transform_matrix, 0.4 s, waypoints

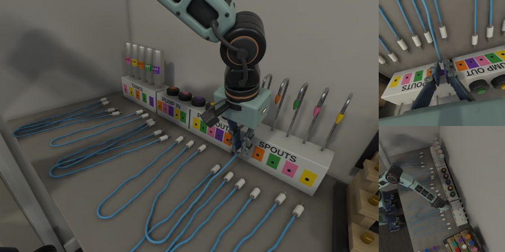R 616 -260 929, 36 1 -93, -2 100 1, 12. Base. Camera 220 -419 1227, 65 56 -52, 68 -74 6
matrix: -0.933 -0.016 0.359 0.616 -0.012 1.000 0.011 -0.260 -0.359 0.006 -0.933 0.929; gripper: 0.012
base: 0.000 0.000 0.000

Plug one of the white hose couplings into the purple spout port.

matrix: -0.909 -0.007 0.416 0.640 -0.006 1.000 0.004 -0.259 -0.416 0.001 -0.909 0.933; gripper: 0.000
